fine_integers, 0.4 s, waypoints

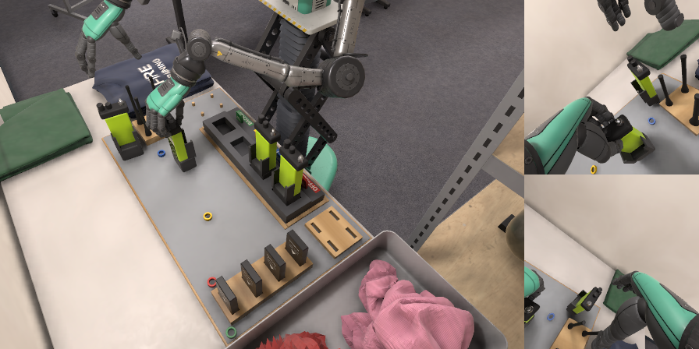R 573 21 286, 0 0 -100, 100 0 0, 96, tips 15 -12 123, 21 106 124, 4 106 125, -13 107 122, -28 104 102. L 524 167 173, 0 0 -100, -99 10 0, 26, tips 16 -25 124, 21 -66 126, 4 -66 125, -13 -64 122, -28 -62 109. Base. Camera 698 825 786, -35 -51 -79, -82 57 0
57259,2080,28555,-22210,-22212,12,9600,1493,-1202,12307,2112,10564,12424,394,10633,12532,-1255,10668,12163,-2816,10435,10223,52388,16720,17296,21039,-23295,2,2621,1600,-2458,12448,2060,-6605,12577,384,-6554,12517,-1289,-6428,12180,-2760,-6192,10889,0,0,0

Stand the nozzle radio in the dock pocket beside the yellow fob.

57229,2072,28586,-22213,-22213,4,9600,1492,-1200,12307,2112,10562,12425,393,10631,12533,-1256,10666,12164,-2816,10434,10224,51431,17019,19085,15020,-27498,299,1164,1790,-5376,11450,2009,-4849,12012,425,-5792,12228,-1202,-5996,12072,-2756,-6199,10891,-8,6,1
